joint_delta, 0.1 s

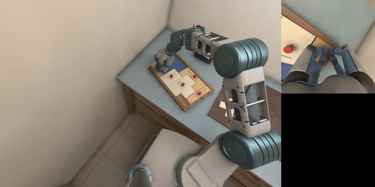R joints 18 -70 50 76 -19 41 3, 470 414 42, -7 30 -95, 47 85 23, 12, tips 0 -15 157, 15 0 157, 0 17 156, -16 0 157. Torso joints 576. Base. Camera -10 199 727, 35 25 -90, 58 -81 0

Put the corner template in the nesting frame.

R500500500500500500500504t500497500i503500500m500503500r497500500 B500500500
